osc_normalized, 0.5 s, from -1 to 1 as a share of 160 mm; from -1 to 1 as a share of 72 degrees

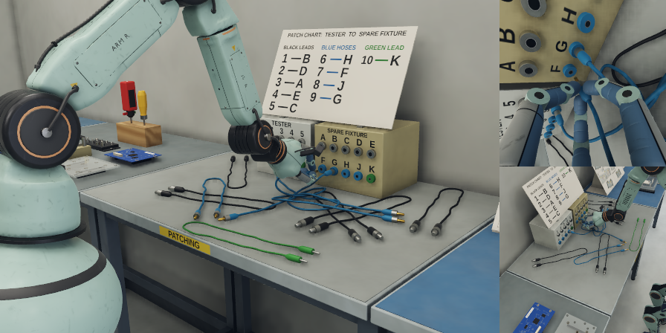R 621 -36 54, 86 8 -51, -51 16 -84, 8, tips 0 -12 147, 11 3 144, -11 3 144. Base. Camera -370 -846 415, 67 69 -26, 71 -70 -4

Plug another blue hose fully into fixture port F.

[0.055, -0.010, 0.010, -0.001, -0.036, -0.015, 1.00, 0.000, 0.002, 0.010, 0.000, 0.000, 0.000, 0.000, 0.000, 0.000, 0.000, 0.000, 0.000]
